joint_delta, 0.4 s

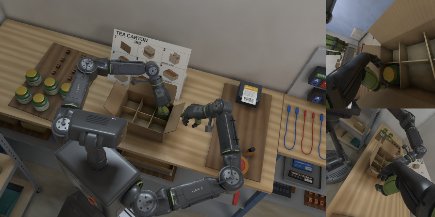R joints 100 36 -91 83 130 -78 -63, 473 -93 244, -1 0 -100, -32 95 0, 18, tips 15 30 125, 21 63 125, 4 63 125, -12 64 121, -28 66 109. L joints 89 36 -95 80 127 -66 -97, 513 97 131, 25 -16 -96, 56 83 1, 51, tips 15 -14 124, 24 -79 126, 7 -81 126, -10 -43 56, -22 -42 51. Torso joints 426. Base. Camera -219 -421 1582, 43 30 -85, 66 -75 7

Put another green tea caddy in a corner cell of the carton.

Rt500500500i500500500m500500500r500500500l500501500 L572592536557529405527512t500506500i500493499m500495499r500502509l501503507 B500500500
